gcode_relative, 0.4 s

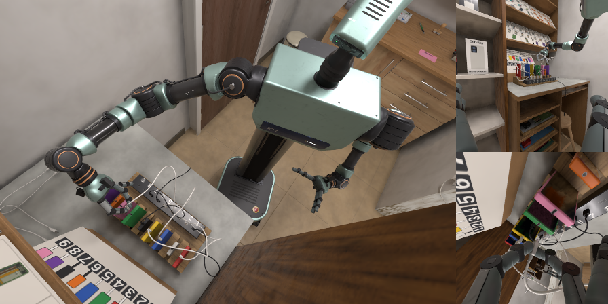R 506 -449 1088, 21 63 -75, -87 -24 -44, 45, tips 0 -6 144, 12 104 128, -12 8 145. L 165 169 947, 56 -80 20, -81 -58 -5, 126, tips 0 96 132, 12 -103 128, -12 -103 128. Base. Camera 558 -167 1848, -44 -3 -90, -32 94 12

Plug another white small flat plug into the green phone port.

T1 G91 G1 X6.3 Y0.5 Z-23.2 A0.2 B0.4 C-0.5 S30.2
T2 G91 G1 X0.7 Y0.1 Z-0.2
